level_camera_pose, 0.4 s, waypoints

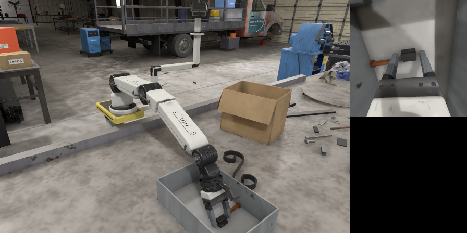R 134 556 524, 25 90 -35, -81 0 -59, 46. Camera 1488, 0 41 91, 100 0 0
R534639381525590465419500441046

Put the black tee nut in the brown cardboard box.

R534639381526590466420500440021
